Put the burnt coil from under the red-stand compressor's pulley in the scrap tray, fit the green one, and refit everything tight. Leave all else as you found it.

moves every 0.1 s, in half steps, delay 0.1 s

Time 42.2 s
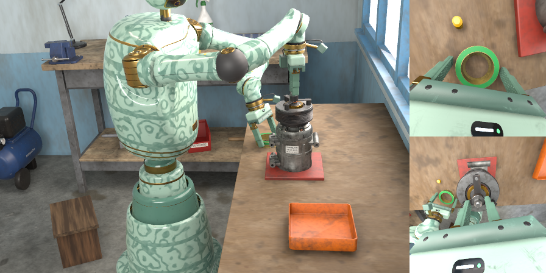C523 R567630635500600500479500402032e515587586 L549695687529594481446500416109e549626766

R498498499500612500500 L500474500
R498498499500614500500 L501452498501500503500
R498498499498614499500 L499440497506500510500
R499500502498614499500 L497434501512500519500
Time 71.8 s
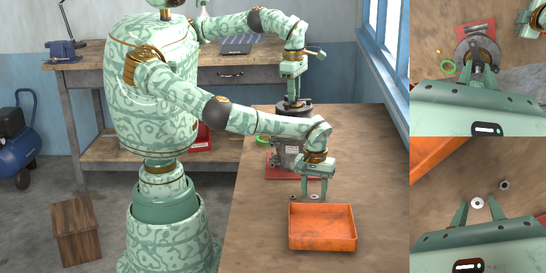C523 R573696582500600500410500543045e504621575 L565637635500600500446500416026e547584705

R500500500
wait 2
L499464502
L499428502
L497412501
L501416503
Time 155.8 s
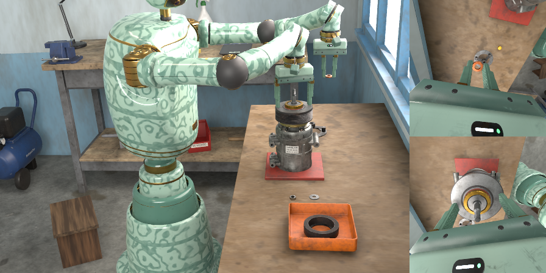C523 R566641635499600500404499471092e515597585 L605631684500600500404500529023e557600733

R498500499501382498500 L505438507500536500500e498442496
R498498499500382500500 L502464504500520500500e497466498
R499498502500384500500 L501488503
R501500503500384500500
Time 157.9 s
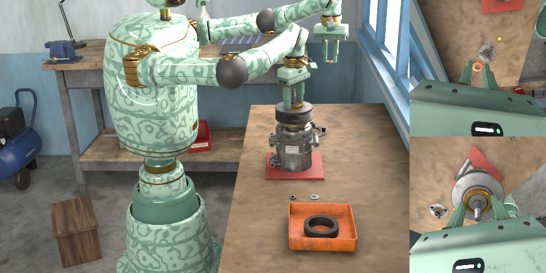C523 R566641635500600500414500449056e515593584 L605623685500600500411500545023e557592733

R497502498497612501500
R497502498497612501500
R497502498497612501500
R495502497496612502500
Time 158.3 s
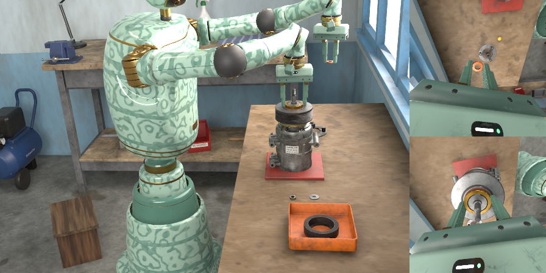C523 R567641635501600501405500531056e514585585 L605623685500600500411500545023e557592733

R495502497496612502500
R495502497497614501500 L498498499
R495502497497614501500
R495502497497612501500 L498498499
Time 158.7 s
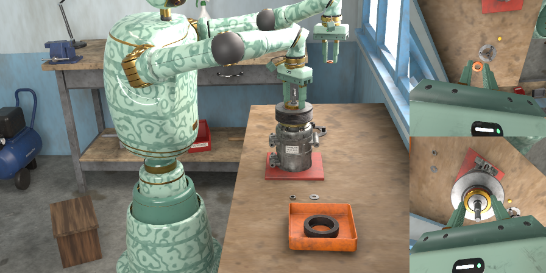C523 R567640635500600501461499592056e513577587 L605623685500600500411500545023e557592733

R495502497497612501500
R495502497496614502500
R495502497496616502500
R499500497497618501500e496476514
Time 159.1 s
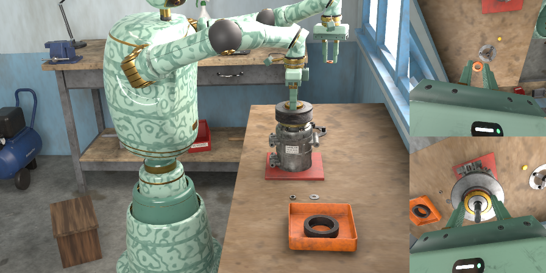C523 R566641635500600501542499591057e512570591 L605623685500600500411500545023e557592733

R499500497498616499500e497488505
R498500496496618500500e500494504
R498500496496610500500
R498500496497570501500
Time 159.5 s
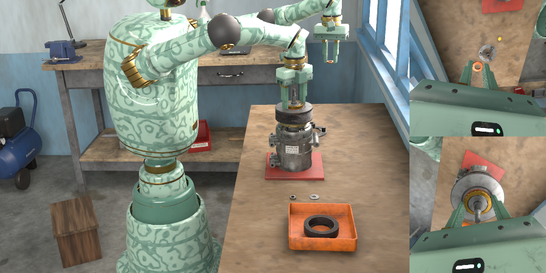C523 R567641635501600501596499529057e511567591 L605623685500600500411500545023e557591733

R497500498499526502500e500496504
hold
hold
R496500500499504502518
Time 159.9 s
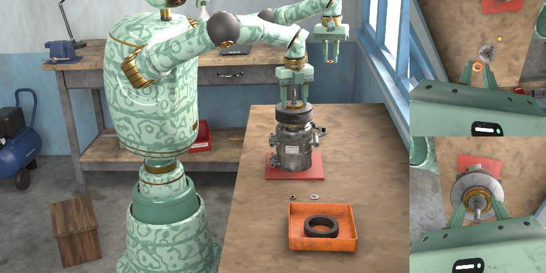C523 R567641634501600501598499520056e511567592 L605623685500600500411500545023e557592733

hold
hold
hold
R500494500
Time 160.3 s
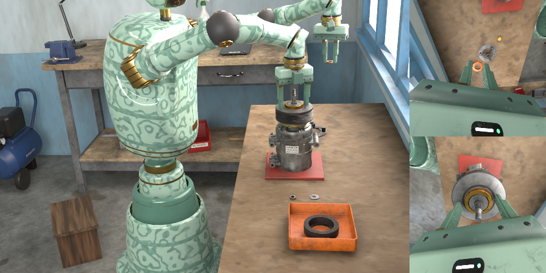C523 R566641634500600501598500518074e511567592 L605623685500600500411500545023e557592733

R500468500
R499440502
R499428502
R499428497498496499472
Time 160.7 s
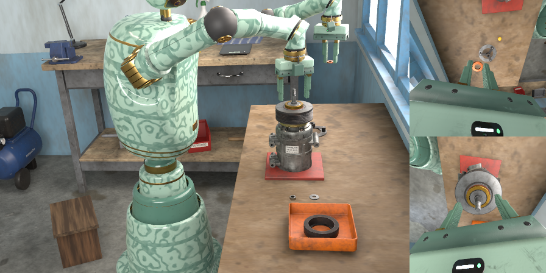C523 R566630634500600501598500518074e509562593 L605623685500600500411500545023e557592733

R503440479500476500500
R507454456502452501500
R509478424502434501500
R512498403500424500500
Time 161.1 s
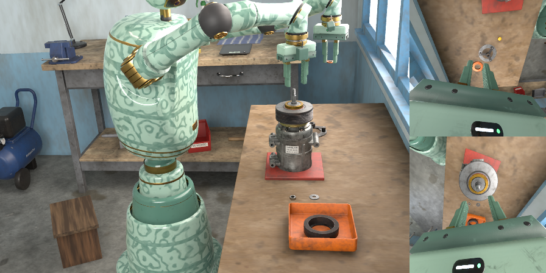C523 R568620625500600501588499548046e506562587 L605623685500600500411500545023e557592733

R513514392500420500500
R514526395500418500500 L495498497
R513546406500418500500 L481500477
R509568420500418500500 L464500454
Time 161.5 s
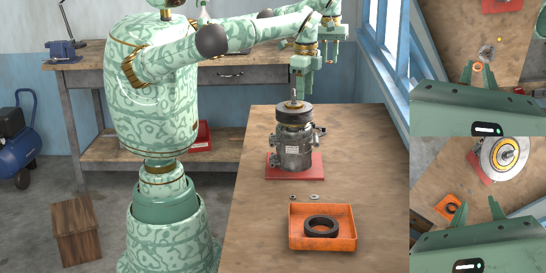C523 R570626602500600501544499590046e503575575 L604623683500600500411500545023e557592733

R507586439500418500500 L447502432
R506596453500418500500 L436502419
R505602464501418498500 L432502414
R504604470501418498500 L431502412
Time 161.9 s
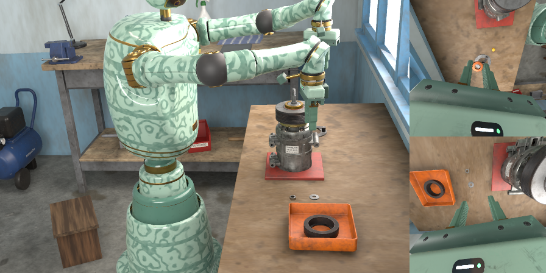C523 R572647590499600501483499599046e503592570 L591624667500600500411500545023e555591726

R504606470501418498500 L431502412
R504604472501420498500 L432502414
R504606477501420498500e500564507 L432502414
R505606484501422498500e502560513 L433502415
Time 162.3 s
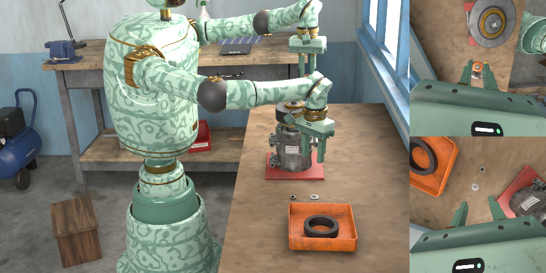C523 R573671583499600500429499571046e503608570 L575624647500600500411500545023e551589713

R502594492501438498500 L442502428
R501578498501458498500 L454502444
R501542503499480497500 L474498469
R501512503498494499500 L491498492
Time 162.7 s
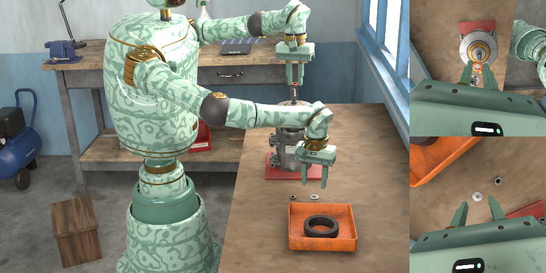C523 R573687582499600500410499543046e503618572 L566625635500600500411500545023e546588702

R501498503
hold
hold
hold
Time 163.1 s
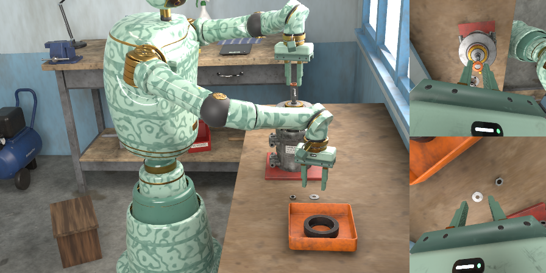C523 R573687582499600500410499543046e503618573 L565625635500600500411500545023e546588702

hold
R502498501
hold
hold
hold
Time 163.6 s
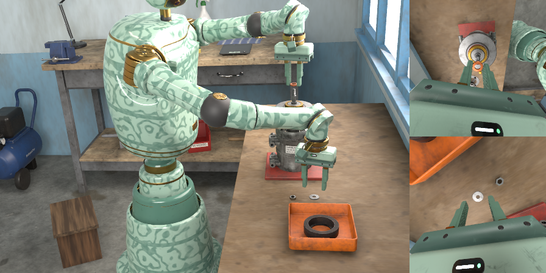C523 R573687582499600500410500543046e504618573 L566625635500600500411500545023e546588702

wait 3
L498524499500494500500
L498546499500484500500
L500540500500474500500e505530503
L500522500500462500500
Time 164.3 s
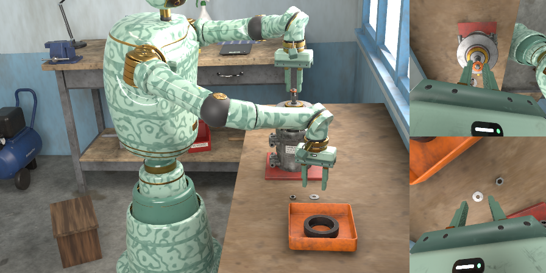C523 R573687582499600500410499543046e504617573 L566632635500600500406500534023e547593703

L498510499500434500500
L500504500500406500500
L501504503499392502500
L499504502499390502500
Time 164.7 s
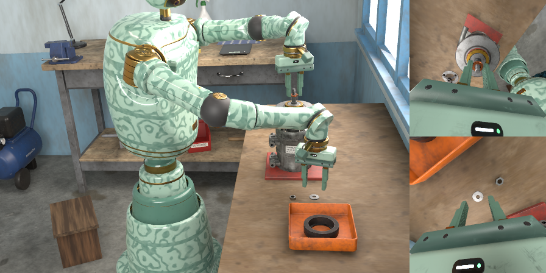C523 R573687582499600500410500543046e504617573 L566634635500600500404500471023e547590704

L500508500500390500500
L500514500500398500500
L499522502500436500500
L499524502
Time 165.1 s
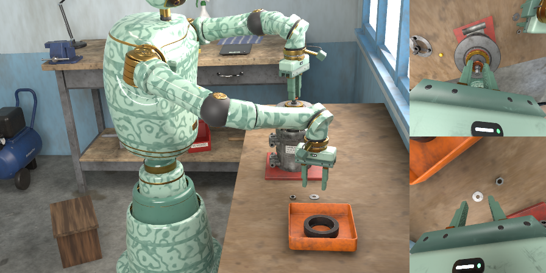C523 R573687582499600500410500543046e504617573 L566637635500600500445500417023e547587705

L500514500
hold
hold
hold
L500504500498500499517
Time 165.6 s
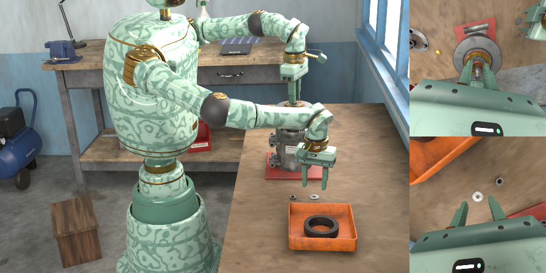C523 R573687582499600500410500543046e504617573 L566639635500600500446500416023e547587705

hold
hold
hold
L497482501
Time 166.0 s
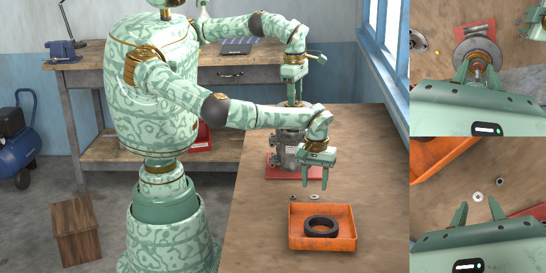C523 R573687582499600500410499543046e504617573 L566640635500600500446500416040e548588705

L497454501
L497436501
L497434501
L503440511502500501504
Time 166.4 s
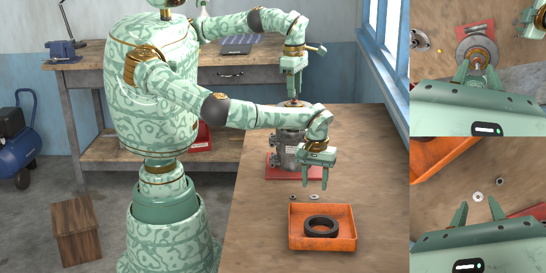C523 R573687582499600500410500543046e504617573 L566630635500600499446499416040e546581705

L509448528
L519464555500500500500
L528486583
L534504601
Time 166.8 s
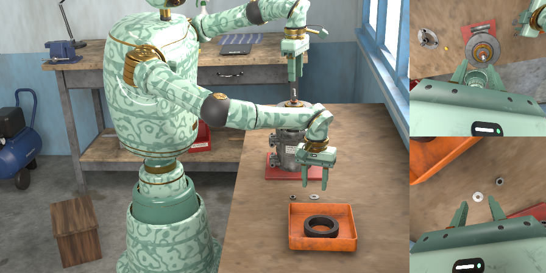C523 R573687582499600500410500543046e504617573 L569620643500600500446500416044e549576715

L537514604
L535524603
L534538601
L532552592
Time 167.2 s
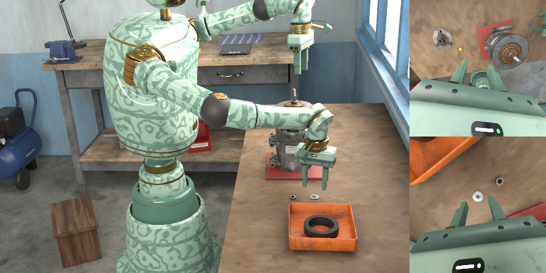C523 R573687582499600500410500543046e504617573 L577624666500600499446500416044e555580737

L531566582
L527576573
L525584570
L524586567
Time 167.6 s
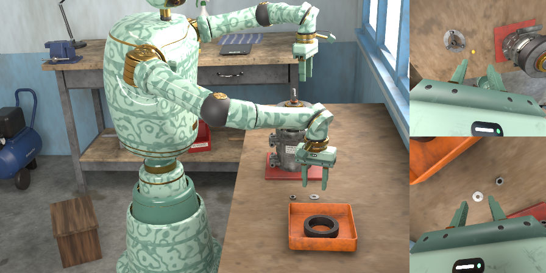C523 R573687582499600500410500543046e504617573 L584639683500600500445499416044e556592752

L523586564
L523586564e489564547
L525586565
L523588560
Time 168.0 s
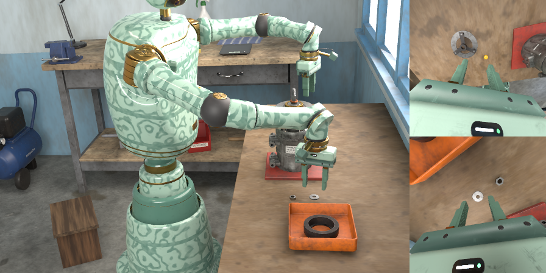C523 R573687582499600500410500543046e504617573 L590659697499600500445499416044e554605762

L518594549
L511592534
L506582517
L501556505
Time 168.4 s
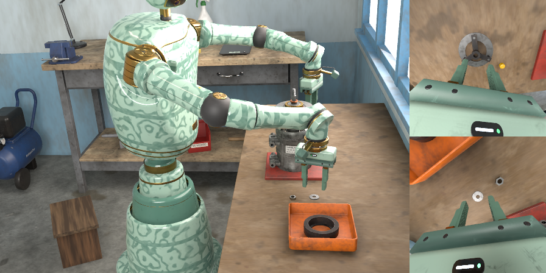C523 R573687582499600500410500543046e504617573 L593679707499600500445499416044e552616765

L500524500
hold
hold
hold
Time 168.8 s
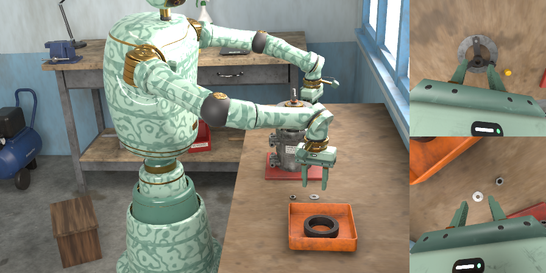C523 R573687582499600500410500543046e504617573 L594684707499600500445500416044e551618765

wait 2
L497522501
L497542501501500498500
L497536501
L498518499
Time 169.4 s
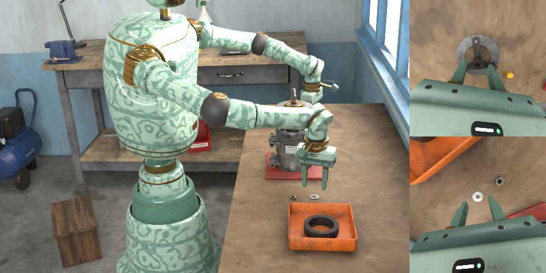C523 R573687582499600500410500543046e504617573 L593690707500600500445500416044e551621764

hold
L499500502
L499500502498500499471
L500500500
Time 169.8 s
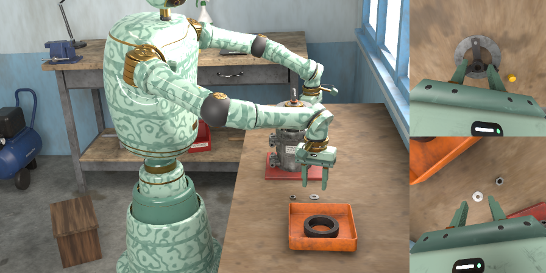C523 R573687582499600500410500543046e504617573 L593692707500600500445500416044e551622764

hold
hold
hold
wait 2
L500478500
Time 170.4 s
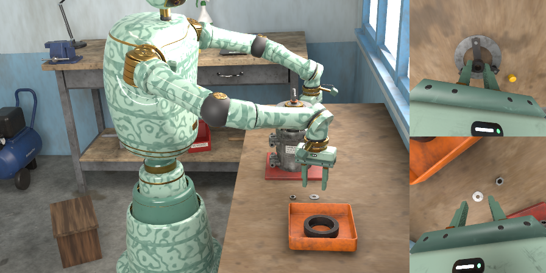C523 R573687582499600500410500543046e504617573 L593692707500600500445500416025e551622764

L498456496500502500500
L493436484500512500500
L486422471500524500500
L482408460500534500500
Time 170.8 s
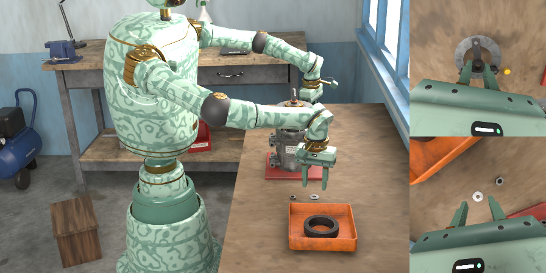C523 R573687582499600500410500543046e504617573 L592680704500600500438500422025e552616764

L480400454500540500500
L481396452500542500500
L481396452500540500500
L480396451500540500500
